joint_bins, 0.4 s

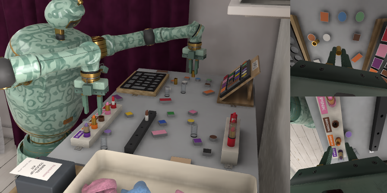R joints 133 39 -96 120 -105 108 -67, 466 -138 97, 0 0 -100, 93 37 0, 41. L joints 116 72 -82 82 136 -130 -29, 549 512 82, 1 2 -100, 100 7 1, 17. Torso joints 130. Base. Camera 1199 -888 590, -52 76 -39, 83 56 0

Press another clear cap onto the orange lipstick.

136 133 117 96 127 137 86 94 139 129 121 193 148 128 195 25 128 128 128 128
